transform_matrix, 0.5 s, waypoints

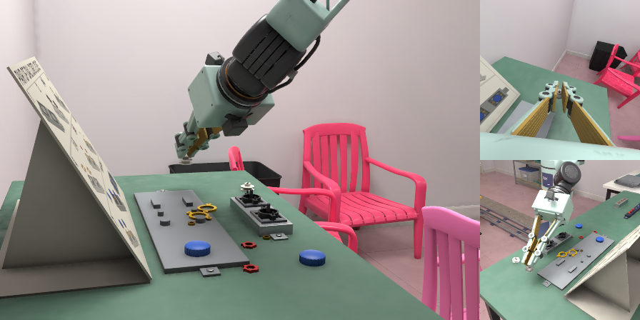R 997 744 91, 79 21 -57, 25 -97 -1, 10. Camera -75 957 293, 94 -28 -21, -29 -96 2
matrix: 0.554 0.254 0.793 0.997 0.136 -0.967 0.215 0.744 0.821 -0.011 -0.570 0.091; gripper: 0.010

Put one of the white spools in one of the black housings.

matrix: 0.539 -0.332 0.774 0.862 -0.190 -0.943 -0.273 0.687 0.821 0.000 -0.571 0.113; gripper: 0.000
